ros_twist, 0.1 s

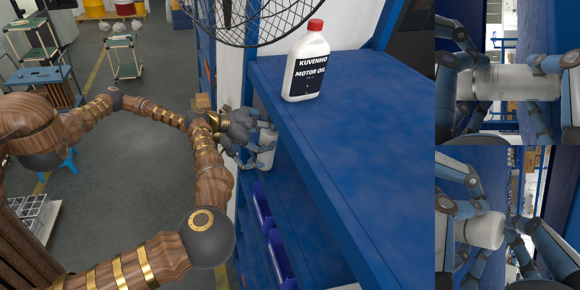R 803 321 185, 94 13 -31, 31 -69 66, 41, tips 0 -55 178, 9 -2 179, -3 6 177, -53 5 178. L 789 324 79, 81 -59 1, -41 -58 -71, 91, tips 0 56 177, 54 2 178, -2 -54 178, -54 -1 178. Camera 506 -382 746, 11 75 -65, 99 -15 -1

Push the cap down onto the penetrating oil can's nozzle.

right_twist: {linear: {x: 0.001, y: -0.001, z: 0.034}, angular: {x: 0.00, y: 0.00, z: 0.00}}
right_gripper: {position: 0.026}
right_thumb: {thumb_x: 0.000, thumb_y: 0.000, thumb_z: 0.000}
right_index: {index_x: 0.000, index_y: 0.000, index_z: 0.000}
right_middle: {middle_x: 0.000, middle_y: 0.000, middle_z: 0.000}
right_ring: {ring_x: 0.000, ring_y: 0.000, ring_z: 0.000}
left_twist: {linear: {x: 0.001, y: 0.000, z: 0.000}, angular: {x: 0.00, y: 0.00, z: 0.00}}
left_gripper: {position: 0.076}
left_thumb: {thumb_x: 0.000, thumb_y: 0.000, thumb_z: 0.000}
left_index: {index_x: 0.000, index_y: 0.000, index_z: 0.000}
left_middle: {middle_x: 0.000, middle_y: 0.000, middle_z: 0.000}
left_ring: {ring_x: 0.000, ring_y: 0.000, ring_z: 0.000}
